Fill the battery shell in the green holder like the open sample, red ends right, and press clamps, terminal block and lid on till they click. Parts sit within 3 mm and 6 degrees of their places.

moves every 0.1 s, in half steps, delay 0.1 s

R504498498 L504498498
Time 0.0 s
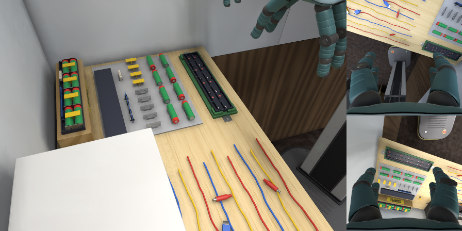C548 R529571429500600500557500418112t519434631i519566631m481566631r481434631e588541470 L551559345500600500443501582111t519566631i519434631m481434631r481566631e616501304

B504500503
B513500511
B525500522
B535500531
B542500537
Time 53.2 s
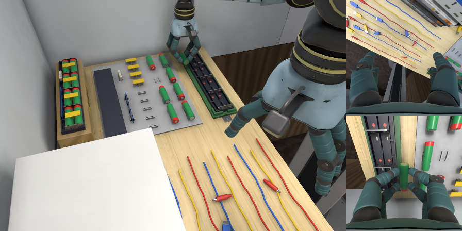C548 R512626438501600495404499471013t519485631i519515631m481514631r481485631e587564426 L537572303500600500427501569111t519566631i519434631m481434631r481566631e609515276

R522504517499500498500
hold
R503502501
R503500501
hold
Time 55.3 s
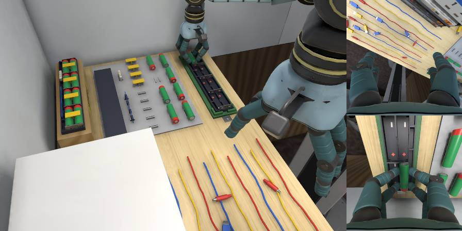C548 R518631443499600500405499470013t519485631i519515631m481514631r481485631e592563426 L537572303500600500427501569111t519566631i519434631m481434631r481566631e608515276

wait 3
R502498499t500505498i500491497m500490496r500511496
Rt500502499i500497499m500496499r500504499
Rt500499500i500501500m500501500r500499500
Rt500497500i500503500m500503500r500497500
Rt500498500
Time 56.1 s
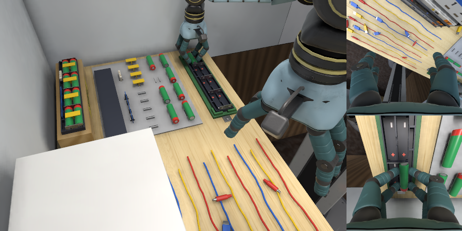C548 R517631443499600500405499470016t519484631i519516631m481515631r481483632e592563426 L537572303500600500427501569111t519566631i519434631m481434631r481566631e608515276

hold
R503498501
R503494501m500502500
R503486501t500497500i500503500m500506500r500497500
R504478500m500505500
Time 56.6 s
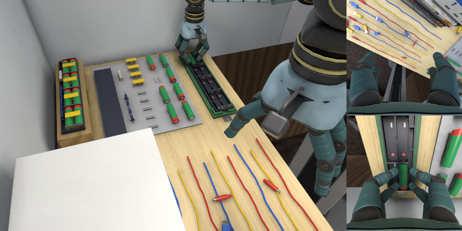C548 R517631443499600500405499470019t519482631i519518631m481517631r481482631e592563426 L537572303500600500427501569111t519566631i519434631m481434631r481566631e608515276

R498472501t500497500i500503500r500497500
R468476501e467506503
R433486500
R400498501
R385506501
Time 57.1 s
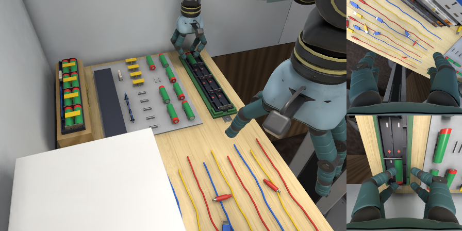C548 R512626443499600500405499470026t519479631i519521631m481522631r481479631e587563427 L537572303500600500427500569111t519566631i519434631m481434631r481566631e609514276

R405508501500502500500
R437506501
R472502501
R491500499
hold
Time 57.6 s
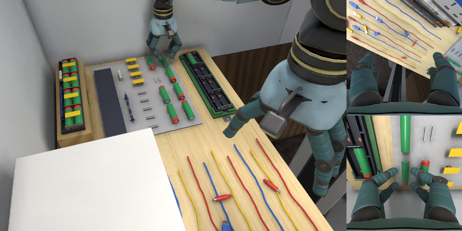C548 R494628443500600500404500471026t519479631i519521631m481522631r481479631e569564429 L537572303500600500427501569111t519566631i519434631m481434631r481566631e609514276

hold
hold
hold
hold
hold
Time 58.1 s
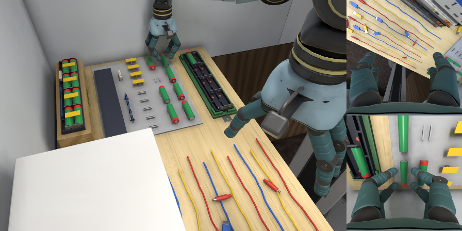C548 R493628443500600500404500471026t519479631i519521631m481522631r481479631e569564429 L537572303500600500427501569111t519566631i519434631m481434631r481566631e609514276

R503508501
R503518501
R502524499
R502524499
R503516501
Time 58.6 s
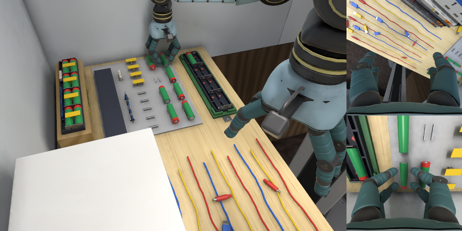C548 R493632443500600500404500471026t519479631i519521631m481522631r481479631e568564428 L537572303500600500427501569111t519566631i519434631m481434631r481566631e609514276

R503510501t500505500i500495500m500494500r500506500
Rt500510500i500490500m500490500
Rt500504500i500496500m500495500r500506500
Rt500505500i500496500m500495500r500506500
Rt500502499i500497499m500497499r500504499
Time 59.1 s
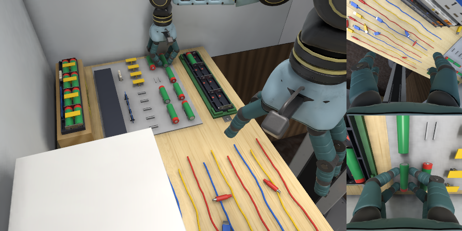C548 R493633443500600500404500471016t519484631i519516631m481516631r481484632e567564428 L537572303500600500427501569111t519566631i519434631m481434631r481566631e609514276

Rt500506498i500492497m500492497r500508497
Rt500508497i500487495m500487495r500512495
Ri500486494m500486494r500513494
Rt500508497r500512495
R503492501i500487495
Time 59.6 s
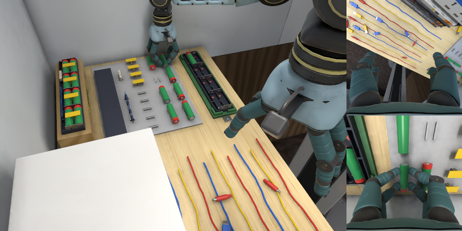C548 R493634443500600500404500471013t519486631i519515631m481515631r481485631e567564428 L537572303500600500427501569111t519566631i519434631m481434631r481566631e609514276

R503484501
R503474501m500488495
R511468500
R548468501495500509500
R593472504490500517500
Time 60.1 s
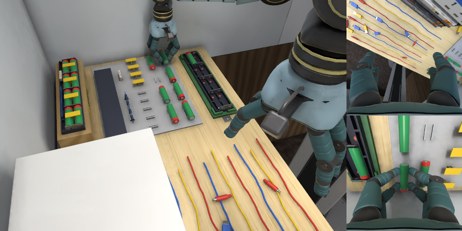C548 R494629443499600500404499471013t519486631i519515631m481515631r481485631e569564428 L537572303500600500427501569111t519566631i519434631m481434631r481566631e609514276

R638482509483500527500
R657492512482500529500
R634498513485502526500
R591502509490502517500e589478464
R545504505
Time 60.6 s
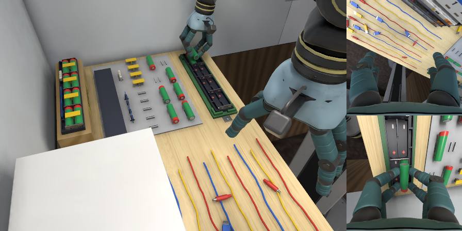C548 R523627445479597489407477473013t519486631i519515631m481515631r481485631e603560422 L537572303500600500427500569111t519566631i519434631m481434631r481566631e608514276

R518504501497500503500
R507502501
R504500500
hold
hold
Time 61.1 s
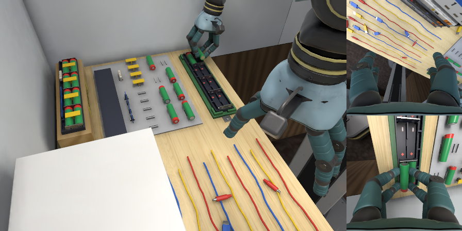C548 R525627445478597487407475473013t519486631i519515631m481515631r481485631e605560421 L537572303501600500427501569111t519566631i519434631m481434631r481566631e608514276

hold
hold
hold
hold
R502502499
R502504499500498500500
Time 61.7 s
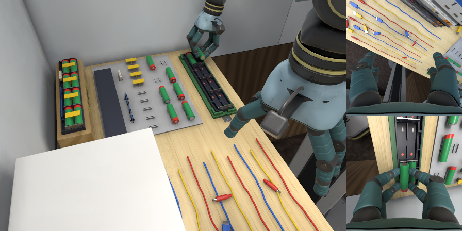C548 R525627445478597487407475473013t519486631i519515631m481515631r481485631e605560421 L537572303500600500427501569111t519566631i519434631m481434631r481566631e608514276

R502508499
R502512499
R502512499
R503510501
hold
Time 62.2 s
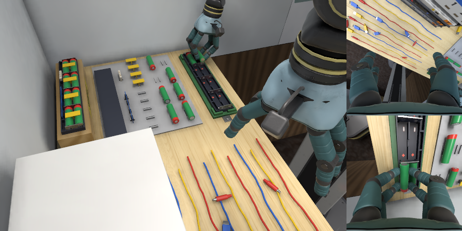C548 R524630445479597487407476472013t519486631i519515631m481515631r481485631e604560421 L537572303500600500427501569111t519566631i519434631m481434631r481566631e608514276

R502502504
R502500504505500502500
R503502501510500502500
R504502498510500502500
R503500497
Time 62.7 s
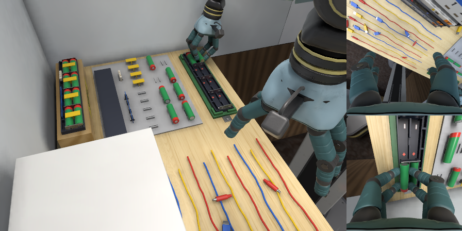C548 R524631445478597490407476471013t519486631i519515631m481515631r481485631e605560420 L537572303500600500427501569111t519566631i519434631m481434631r481566631e608514276

R503500497503500501500
hold
hold
hold
Rt500504499i500494498m500494498r500506498
Rt500499500i500499500m500499500r500499500
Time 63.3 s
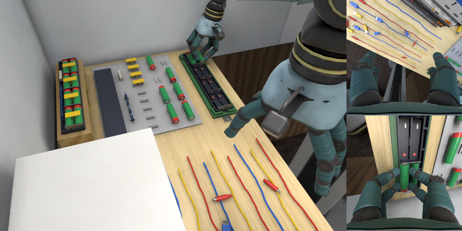C548 R524631445477597492407476471013t519486631i519515631m481515631r481485631e606560419 L537572303500600500427501569111t519566631i519434631m481434631r481566631e608514276

Rt500498500i500502500m500502500r500498500
Rt500498500i500502500m500503500r500497500
Rm500502500r500498500
hold
R500496500i500502500m500502500
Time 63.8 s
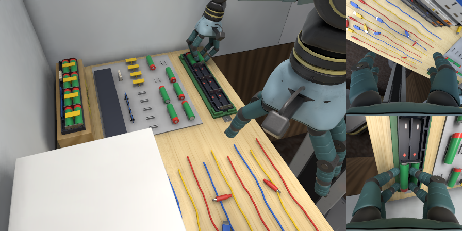C548 R525631445477597492407476471017t519483631i519517631m481516631r481482631e606560419 L537572303500600500427501569111t519566631i519434631m481434631r481566631e608514276

R503490501
R503482501t500496500i500506500m500506500r500497500
R504474500i500504500r500496500
R488472498502500499500t500496500
R463476494502500495500m500501500
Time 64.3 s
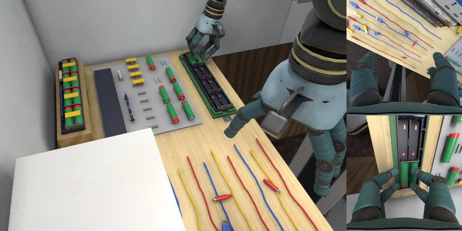C548 R524628445477597492407476471025t519480631i519521631m481521631r481480631e606560420 L537572303500600500427501569111t519566631i519434631m481434631r481566631e608514276

R424484491504500490500
R387488485506500482500
R362494482506502478500
R355500481508502477500
R367504483508500479500
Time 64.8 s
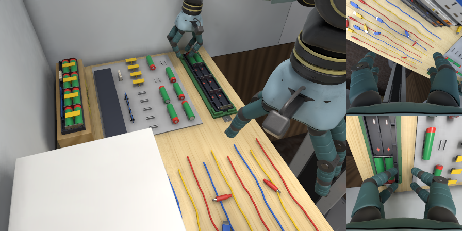C548 R503626442489599495405488470027t519478631i519522631m481522631r481478631e580565427 L537572303500600500427501569111t519566631i519434631m481434631r481566631e608514276

R389508484508500483500
R422508490506500489500
R454506494
R477504497
R493502499500500500500
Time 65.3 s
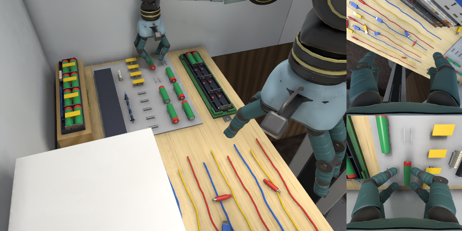C548 R483628440500600500404500471027t519478631i519522631m481522631r481478631e558562427 L537572303500600500427501569111t519566631i519434631m481434631r481566631e609514276

R500502500
hold
hold
hold
hold
hold
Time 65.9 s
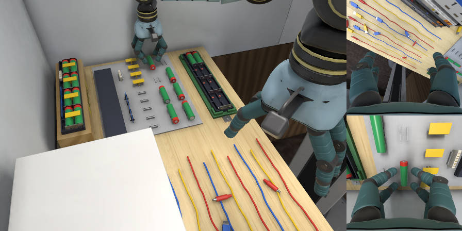C548 R483628440500600500404500471027t519478631i519522631m481522631r481478631e558562427 L537572303500600500427501569111t519566631i519434631m481434631r481566631e609514276

R502508499
R502518499
R502524499
R503522501
R503516501
R503508501t500506500i500495500m500495500r500506500
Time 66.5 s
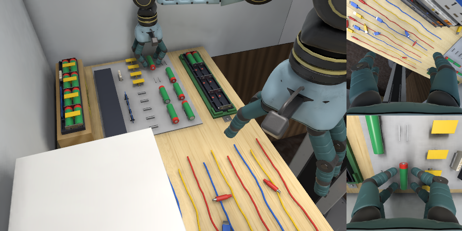C548 R482633440500600500404500470027t519478631i519522631m481522631r481478631e557562426 L537572303500600500427501569111t519566631i519434631m481434631r481566631e609514276

Rt500502500i500499500m500499500r500502500
Rt500504499i500494499m500494499r500507498
Rt500505500i500496500m500496500r500505500
hold
Ri500497501m500497501r500503501
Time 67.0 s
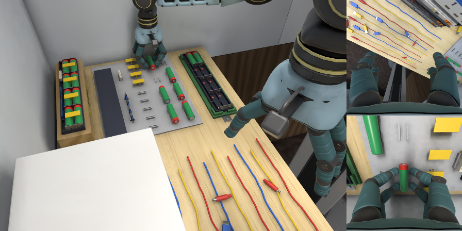C548 R482633440500600500404500470016t519484631i519517630m481517630r481484631e557562426 L537572303500600500427501569111t519566631i519434631m481434631r481566631e609514276

Rt500501499i500498499m500498499r500502499
Rt500504498i500492497m500493497r500507497
Rt500507497i500488495m500488495r500512495
Rt500507497
hold
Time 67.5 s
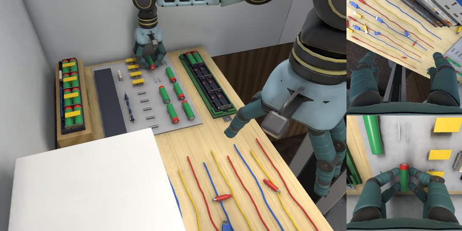C548 R482633440500600500404500471014t519485631i519515630m481515630r481485631e557562426 L537572303500600500427501569111t519566631i519434631m481434631r481566631e609514276

R504492500
R504486500
R504474500
R504466498500496500500
R509464496500480500500
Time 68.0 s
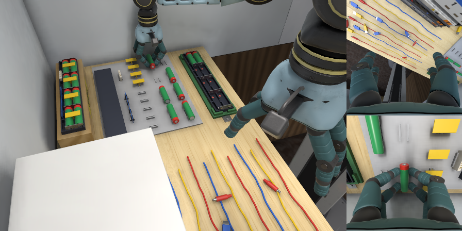C548 R483631440500600500404500470013t519486630i519515630m481515630r481486631e558562427 L537572303500600500427501569111t519566631i519434631m481434631r481566631e609514276

R517468495500458500500e519498514
R531476491498430501500
R545484488498408501500
R558492482497390499500
R567496478497378499500
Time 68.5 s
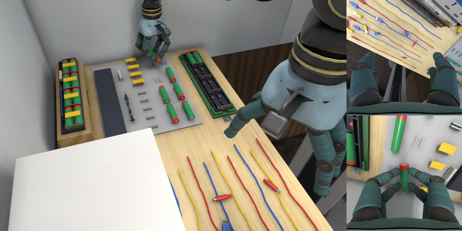C548 R488625438499600500427499431013t519486630i519515630m481515630r481486631e566561433 L537572303501600500427501569111t519566631i519434631m481434631r481566631e609514276

R574498475496370500500
R579498475496366500500
R579498475494362500500e556458555
R577498476494362502500
R572500476494364502500
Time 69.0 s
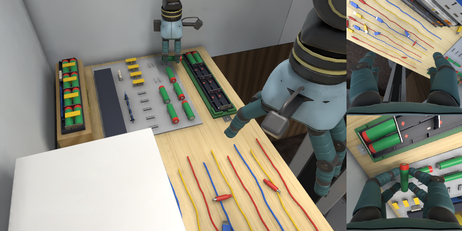C548 R504625432501600497519497402013t519486630i519515630m481515630r481486631e579553445 L537572303501600500427501569111t519566631i519434631m481434631r481566631e609514276

R569500477494366502500
R563500480495372504500
R556500483495378504500e512446543
R547500487495388504500e502452536
R538502488495396504500e494456531
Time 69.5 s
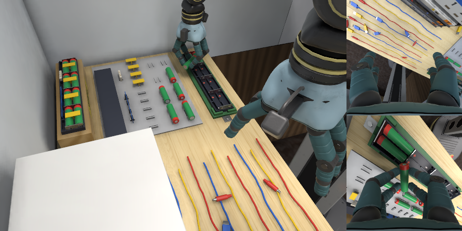C548 R518625428501600495593497462013t519486630i519515630m481515630r481486631e584540456 L537572303500600500427501569111t519566631i519434631m481434631r481566631e609515276

R529506492495410504500e485462526
R521508493497424503500e483468520
R514506496497442503500e484478513
R510504498499458503500
R506502500498476501500
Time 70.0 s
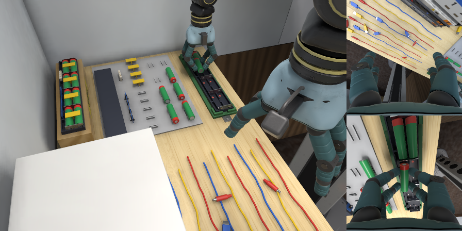C548 R523627426502600494597499523013t519486630i519515630m481515630r481486631e581534460 L537572303500600500427501569111t519566631i519434631m481434631r481566631e609514276

R504502500
R503500501500498500500
R502500499
hold
hold
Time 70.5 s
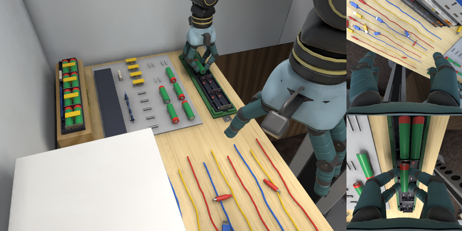C548 R523627426502600494596500530013t519486630i519515630m481515630r481486631e580533460 L537572303500600500427501569111t519566631i519434631m481434631r481566631e609514276

hold
R502502499500502500500
R502508499
R502512499
R502514499
R502512499
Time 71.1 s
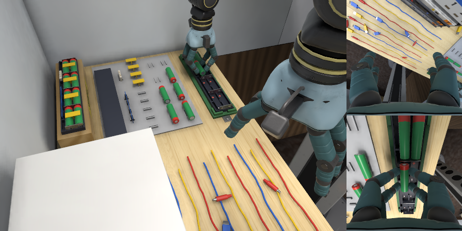C548 R523629426502600494596499529013t519486630i519515630m481515630r481486631e579535460 L537572303500600500427501569111t519566631i519434631m481434631r481566631e609514276

R502508499t500506498r500512495
R502504504
R502502504501500502500
R502502504505500502500
R503502501510502504500
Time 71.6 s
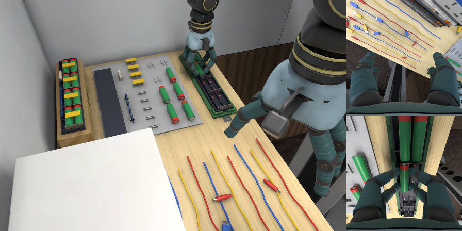C548 R523631426502600495596500529013t519486630i519515630m481515630r481486630e579535459 L537572303500600500427501569111t519566631i519434631m481434631r481566631e609514276

R504502498510500504500
R503500497508500503500
hold
hold
R502500499
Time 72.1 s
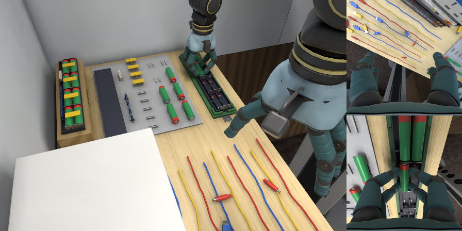C548 R523631426500600500596500528013t519486630i519515630m481515630r481486630e579536459 L537572303500600500427501569111t519566631i519434631m481434631r481566631e609514276

hold
hold
hold
R503498501t500504499i500492497m500492497r500508497
Rt500501500i500497499m500497499r500503499
Rt500499500i500501500m500501500r500499500
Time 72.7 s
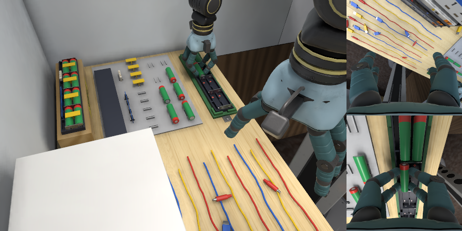C548 R523631426500600500596500528014t519485630i519515630m481516630r481486630e579536459 L537572303500600500427501569111t519566631i519434631m481434631r481566631e609514276

R502492499t500499500i500502500m500502500r500499500
R502486499i500501500m500501500
R502478499t500498500i500502500m500502500r500498500
R500472496t500496500i500503500m500503500r500496500
R480476467t500495500r500495500
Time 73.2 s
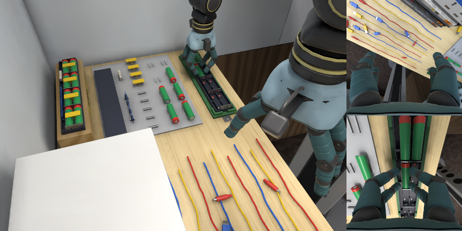C548 R522628426500600500596500529018t519483631i519518630m481518630r481484630e579534460 L537572303500600500427501569111t519566631i519434631m481434631r481566631e609514276

R455484434i500503500m500503500e448534481
R432496401e419556463
R423504389e405562449
R435508408500498500500i500501501r500499501e419548452
R456506438
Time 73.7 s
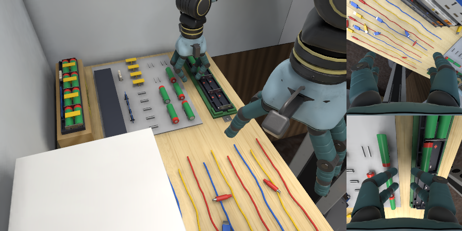C548 R510627409500600500596500529026t519479631i519521630m481521631r481479631e564544453 L537572303500600500427501569111t519566631i519434631m481434631r481566631e609515276

R480504469
R495502489
hold
hold
R502500499
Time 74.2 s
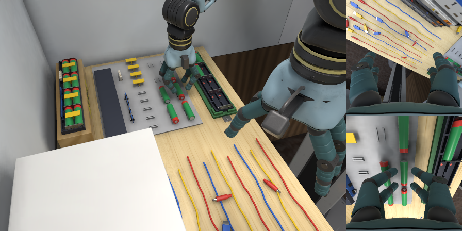C548 R506628403500600500596500529027t519479631i519522631m481521631r481478631e560546450 L537572303500600500427501569111t519566631i519434631m481434631r481566631e609514276

hold
hold
hold
R504508500
R504518498
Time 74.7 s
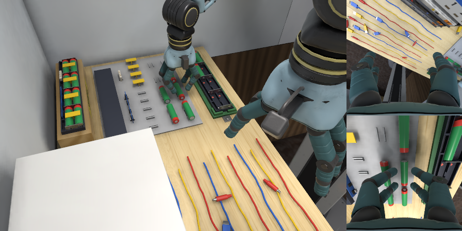C548 R506629403500600500596500529027t519479631i519522631m481521631r481478631e560546450 L537572303500600500427501569111t519566631i519434631m481434631r481566631e609514276

R502524499
R502522499
R503516501
R502508499t500505501i500494500m500495501r500506500
R502504499t500510501m500490501
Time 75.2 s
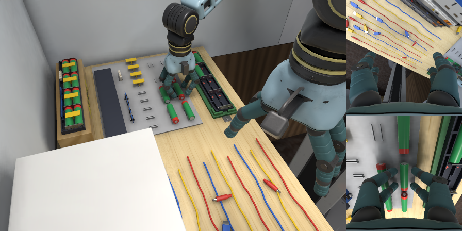C548 R506633403500600500596500529025t519480631i519521631m481521631r481479631e560548448 L537572303500600500427501569111t519566631i519434631m481434631r481566631e609514276

Rt500504500i500494499r500506499
Rt500505500i500494500m500495500r500506500
Rt500503499i500496499m500497499r500504499
Rt500507498i500492497m500492496r500509497
Rt500510496i500487494m500487494r500513494
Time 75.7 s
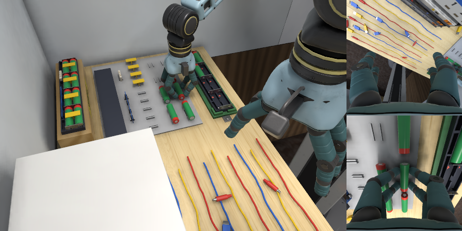C548 R506633403500600500596500529014t519486632i519516632m481515632r481484632e560548448 L537572303500600500427501569111t519566631i519434631m481434631r481566631e609514276

Ri500486494m500486494r500513494
R503496501r500513495
R503492501
R503484501
R502476499
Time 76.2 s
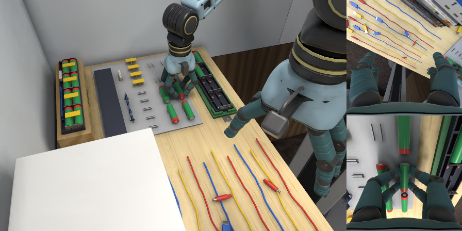C548 R506633403500600500596500529013t519486631i519516631m481515631r481485631e560548448 L537572303500600500427501569111t519566631i519434631m481434631r481566631e609514276

R503468501500504500500
R507466506498522501500
R513468510499544503500e536506504
R521476519497570503500e560516498
R529482527493590505500e579522492
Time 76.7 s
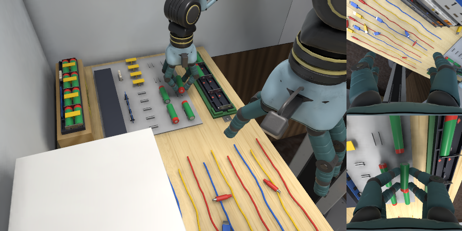C548 R507626404499600499600501507013t519486631i519516631m481515631r481485631e565547450 L537572303501600500427501569111t519566631i519434631m481434631r481566631e609514276

R536490535492608506500e599524486
R541494541490620507500e611524475
R546498546487630505500e618524461
R548500547484634504500e619522447
R549500549482638503500e613520435
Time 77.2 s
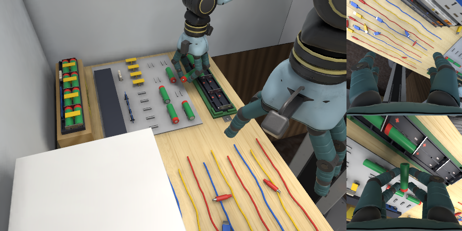C548 R516625413491599494566501425013t519486631i519516631m481515631r481485631e590552444 L537572303501600500427501569111t519566631i519434631m481434631r481566631e609515276

R548500547479638502500e604516423
R545500544476634499500e590514416
R541500541475630498500e574514412
R540500537474626496500e555506431
R536502533476620495500e543492462
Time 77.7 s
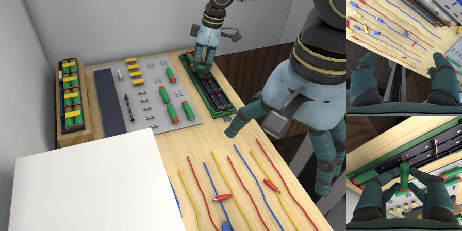C548 R525625422483598489470484406013t519486631i519516631m481515631r481485631e609555427 L537572303500600500427501569111t519566631i519434631m481434631r481566631e608515276

R530504529478610494500e530480498
R523504523478600494500e522478510
R519506518480588493500e515484511
R514506512482574494500e509488511
R509506507487556495500e504494505
